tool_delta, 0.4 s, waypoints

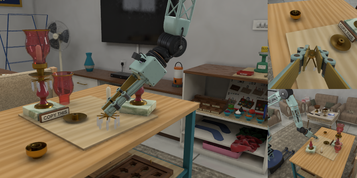R -88 305 880, -69 67 -27, -37 -1 93, 21. Base. Camera 390, 0 26 97, 100 0 0

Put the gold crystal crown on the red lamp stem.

R531558369479500519491 B500500500
